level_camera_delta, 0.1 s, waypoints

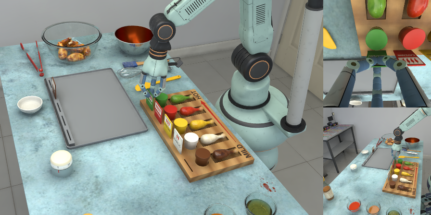R 17 792 1113, -9 99 -6, -11 -7 -99, 1, tips 0 -7 146, 6 3 146, -9 5 147. Base. Camera 871, 4 61 79, 100 -7 0

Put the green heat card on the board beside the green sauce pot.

R501500500501500500508t500494500i505502500m495502500 B501500500
